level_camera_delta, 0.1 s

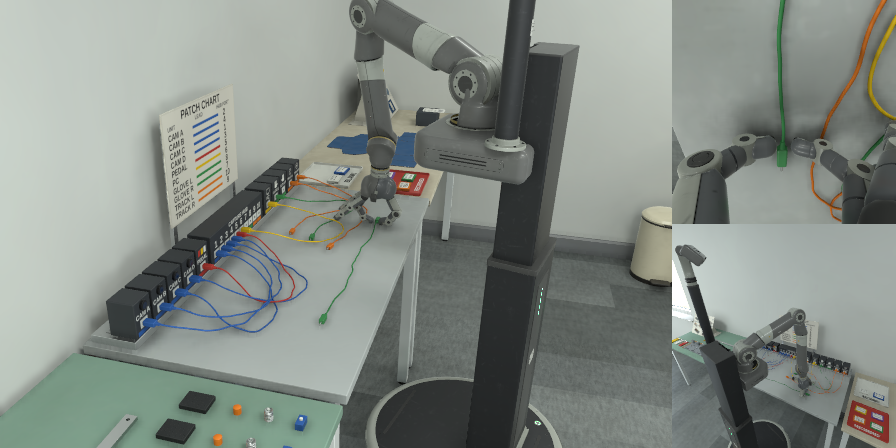R 140 813 1897, -2 99 12, -96 -6 28, 16, tips 0 -21 158, 30 125 157, 0 19 161, -30 125 157. Base. Camera 820, 0 40 92, 100 -1 0

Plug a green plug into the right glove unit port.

R500503501t500500500i500500500m500500500r500500500 B500500500
